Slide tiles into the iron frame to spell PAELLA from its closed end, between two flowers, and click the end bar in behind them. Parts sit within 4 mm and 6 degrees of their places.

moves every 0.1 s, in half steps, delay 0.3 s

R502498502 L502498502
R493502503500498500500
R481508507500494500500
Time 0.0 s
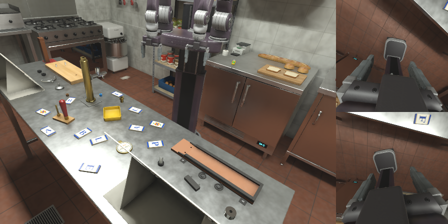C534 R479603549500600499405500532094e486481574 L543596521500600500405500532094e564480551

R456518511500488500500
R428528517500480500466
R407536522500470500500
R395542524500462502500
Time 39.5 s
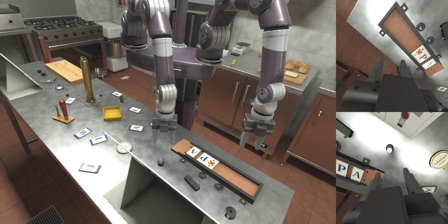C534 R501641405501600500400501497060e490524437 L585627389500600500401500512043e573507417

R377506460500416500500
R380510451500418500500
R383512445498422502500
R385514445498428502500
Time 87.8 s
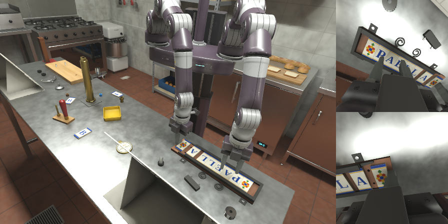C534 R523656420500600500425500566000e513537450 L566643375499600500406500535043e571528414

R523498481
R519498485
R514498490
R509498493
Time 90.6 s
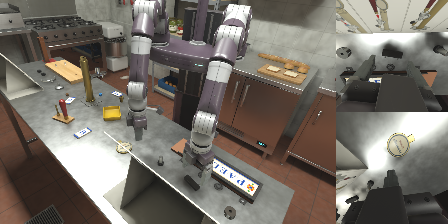C534 R478643408500600500465500594000e482528448 L533645369500600500440500580086e551538414

R502500502
hold
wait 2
L498508502500500500496
L495518503
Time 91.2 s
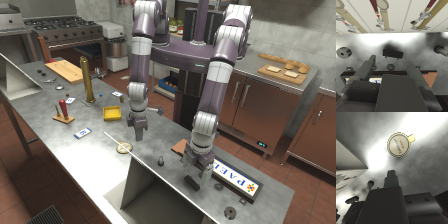C534 R478643409500600500465500594000e482528447 L533645369500600500440500580086e551538414

L495534503
L496544501
L497544504
L499536504
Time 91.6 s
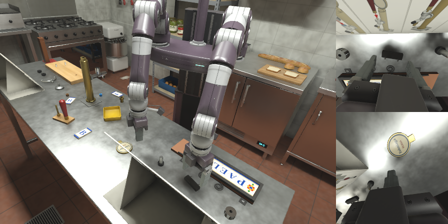C534 R478643409500600500465500594000e482528447 L533648369500600500440500580082e551540414

R500498502 L500524502
L500514502
hold
hold
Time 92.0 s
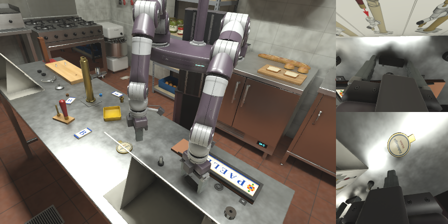C534 R478643408500600500465500594000e482528447 L532657369500600500440500580082e550549414

L502498502500498500500
hold
hold
L500498502500500500479
hold
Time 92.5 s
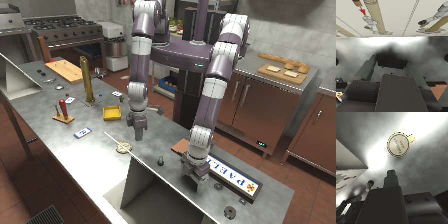C534 R478643408500600500465500594000e482528447 L532658369500600500440500580082e550551414

hold
hold
R500496502500502500500 L499496504
R502486502500510500500 L499488504
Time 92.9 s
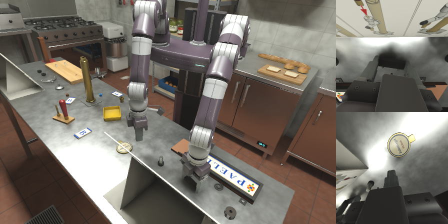C534 R478643408500600500465500594000e482528447 L532659369500600500440500580067e550551414

R502470502500522500500 L498476502498500500500
R501452504500544500500 L489450502489500504500
R501436504500564500540 L474428508480500509500
R501430506500578502540 L439424517465500519500
R501434504500582502539 L411438526453502527500
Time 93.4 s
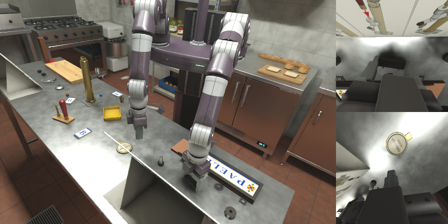C534 R478639408500600500476500597000e483526448 L532656369500600499440501580067e550549414

R499450504500564500500 L419458524457502526500
R500464502500544500500 L445478515470500522500
R502474500500534500500 L460488510479500517500
R502476500500530500500 L462488510481502517500
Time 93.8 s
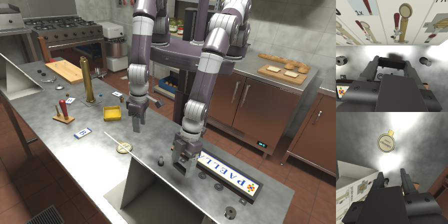C534 R478625409500600500530500595045e483515452 L518642372485595472439513578067e546531421

R502474502500530500500 L463486514481502517500
R501472504500530500500 L463486518479500519500
R501470504500532500500 L458482524474502522500
R502468502500532500500 L455480527473504528500
